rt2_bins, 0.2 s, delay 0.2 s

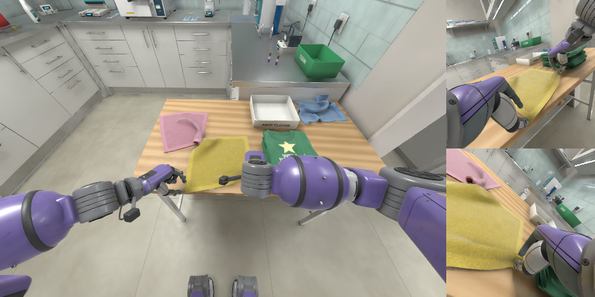R 437 -104 823, 8 -15 -98, 99 -14 10, 0, tips 16 39 123, 17 56 124, 6 45 63, -10 43 56. L 373 142 839, 6 -41 -91, -92 34 -22, 12, tips 15 -28 124, 15 -66 126, 6 -44 74, -10 -40 66. Base. Head 0 52. Camera 161 0 1309, 62 0 -78, 0 -100 0

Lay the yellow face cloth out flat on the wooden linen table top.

0 128 128 128 128 128 128 255 128 128 128 128 128 128 128 128 128 128 128 128 159 139 137 144 129 118 238 129 123 127 129 130 128 128 128 128 128 128 127 128 128 128 128 128
